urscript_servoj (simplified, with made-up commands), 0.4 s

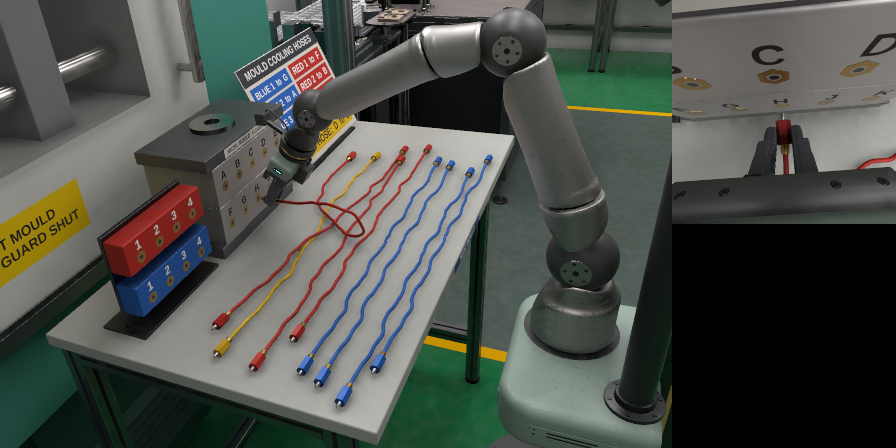R joints 6 16 7 101 -5 33 5, 632 -2 68, 50 -1 -87, -2 -100 0, 16. Torso joints 348. Base. Camera 47 943 664, 37 -77 -52, -92 -39 -8
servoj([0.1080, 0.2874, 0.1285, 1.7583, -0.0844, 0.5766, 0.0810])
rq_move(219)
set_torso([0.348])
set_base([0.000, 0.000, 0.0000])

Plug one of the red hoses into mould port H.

servoj([0.1030, 0.3260, 0.1258, 1.7026, -0.0889, 0.5919, 0.0830])
rq_move(255)
